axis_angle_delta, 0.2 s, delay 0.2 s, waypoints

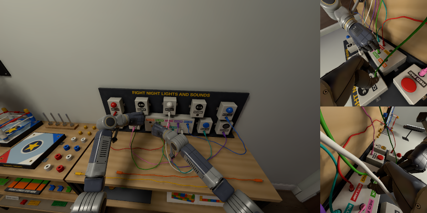R 677 60 108, 94 0 -34, 0 100 0, 0, tips 15 38 125, 16 55 126, 6 43 67, -10 40 60, -22 41 54. L 678 178 189, 94 6 -33, 0 98 18, 0, tips 15 -37 125, 16 -55 126, 6 -44 68, -10 -41 60, -22 -41 55. Base. Camera 122 8 627, 84 7 -54, 8 -100 0

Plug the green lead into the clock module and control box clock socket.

right position: 0.1 -0.1 0.0; rotation: 0.78 -0.36 -0.51 0.1; gripper: 0.8; thumb: 0.0 -0.8 -0.1; index: -0.1 0.8 -0.1; middle: 0.0 0.1 0.6; ring: 0.0 0.0 0.6; little: 0.0 0.0 0.3
left position: 0.1 0.0 0.0; thumb: 0.1 -0.7 -0.2; index: 0.1 0.7 -0.2; middle: 0.0 0.0 -0.1; ring: 0.0 -0.1 -0.1; little: 0.1 0.0 -0.1
base: 0.1 0.0 0.0
